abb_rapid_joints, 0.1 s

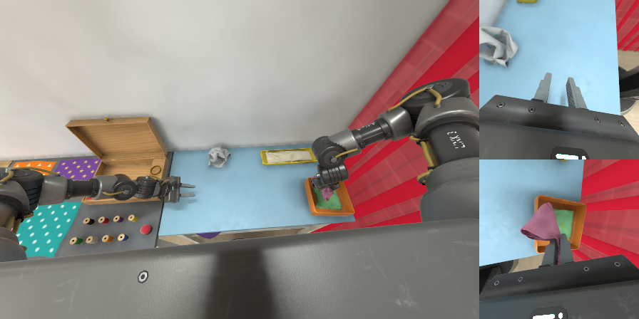R joints 85 38 -134 123 -78 -41 167, 378 -408 198, 18 -41 -89, 22 -87 44, 7. L joints 60 47 -120 93 -2 9 31, 431 198 105, 14 -71 -69, -98 1 -21, 30. Torso joints 916. Base. Head -5 57. Camera 120 -6 838, 54 -5 -84, -9 -100 0
T_ROB_R: MoveAbsJ [85.2,38.1,-134.4,123.4,-77.6,-40.6,167.1], vmax, fine, tool0;
T_ROB_R: g_MoveTo 6.5;
T_ROB_L: MoveAbsJ [59.9,46.9,-119.8,93.0,-2.4,8.8,31.0], vmax, fine, tool0;
T_ROB_L: g_MoveTo 30.2;
Set_torso [915.6];
Set_base [0.0,0.0,0.0];
Set_head [-4.9,57.0];

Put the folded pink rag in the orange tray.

T_ROB_R: MoveAbsJ [85.1,40.8,-135.4,122.8,-77.8,-42.4,166.4], vmax, fine, tool0;
T_ROB_R: g_MoveTo 4.2;
T_ROB_L: MoveAbsJ [59.8,47.0,-119.8,92.9,-2.4,8.9,31.0], vmax, fine, tool0;
Set_head [-4.8,57.0];
